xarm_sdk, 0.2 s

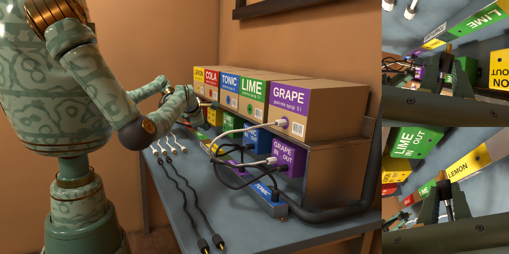R 498 14 957, 56 49 -67, -13 -74 -65, 20. L 485 267 945, 37 -68 -63, 90 44 5, 20. Base. Camera 129 -944 1253, 29 91 -28, 95 -31 -1
right.set_servo_cartesian([498.5, 14.0, 956.8, -135.6, -20.8, -29.3])
right.set_gripper_position(152)
left.set_servo_cartesian([484.6, 267.2, 945.0, 175.2, 50.6, 112.3])
left.set_gripper_position(153)
base.move(0.0, 0.0, 0.0)

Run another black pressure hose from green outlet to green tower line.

right.set_servo_cartesian([538.7, 28.8, 941.8, -132.7, -21.8, -26.4])
right.set_gripper_position(0)
left.set_servo_cartesian([522.1, 248.5, 931.8, 176.8, 54.5, 120.1])
left.set_gripper_position(0)
